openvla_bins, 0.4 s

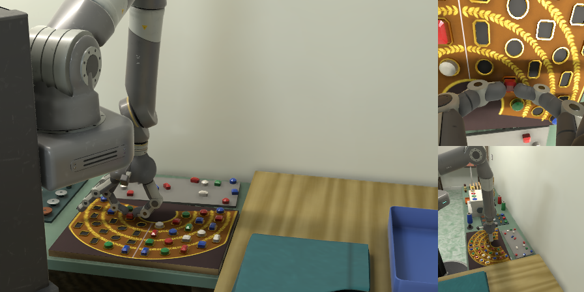R -227 172 1855, -12 91 39, -97 -18 13, 10, tips 0 -19 158, 30 118 162, 0 14 160, -30 117 162. Base. Camera 892, 2 -93 -37

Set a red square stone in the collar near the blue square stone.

128 131 130 128 128 128 13 128 128 128 128 128 128 128 128 128 128 128 128 128 128 128
